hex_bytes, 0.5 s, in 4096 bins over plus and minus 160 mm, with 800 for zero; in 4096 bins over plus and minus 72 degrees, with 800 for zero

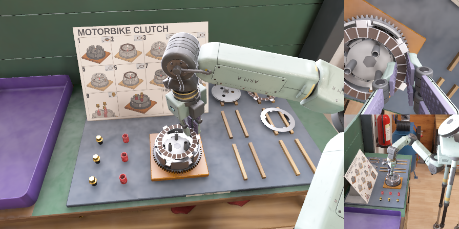R 50 482 413, 13 99 10, 80 -17 57, 13. Camera 590, 0 72 69, 100 0 0

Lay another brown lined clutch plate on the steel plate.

8007D88E0800800800F16
